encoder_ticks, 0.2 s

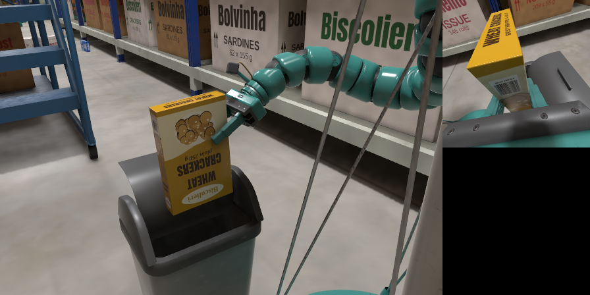R joints -18 -2 24 33 89 -22 -40, 405 129 638, 2 85 -52, 100 -2 0, 40. Torso joints 470. Camera -258 495 955, 78 -46 -42, -52 -85 -4
1847,2031,2315,2420,3061,1797,1588,40,470

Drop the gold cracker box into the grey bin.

1798,2019,2297,2397,3049,1810,1493,34,470
